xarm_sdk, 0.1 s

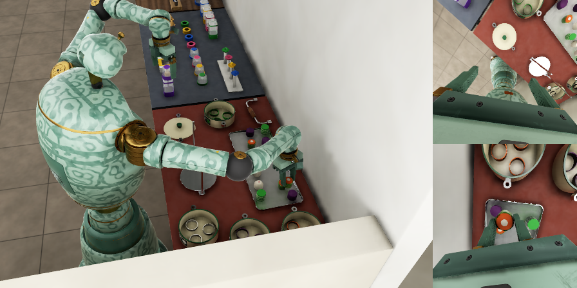R 527 -512 907, -2 -19 -98, -99 16 -1, 37. L 403 86 1166, 0 0 -100, 0 -100 0, 110. Base. Camera -378 -1070 2134, 48 51 -71, 74 -67 2
right.set_servo_cartesian([527.0, -511.6, 907.2, -179.4, -11.0, -99.2])
right.set_gripper_position(287)
left.set_servo_cartesian([403.0, 85.9, 1166.3, 179.8, -0.1, 0.0])
left.set_gripper_position(850)
base.move(0.0, 0.0, 0.0)

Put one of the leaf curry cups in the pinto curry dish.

right.set_servo_cartesian([502.7, -549.5, 899.6, -179.4, -11.0, -108.7])
right.set_gripper_position(275)
left.set_servo_cartesian([403.2, 86.0, 1166.4, 179.8, -0.1, 0.0])
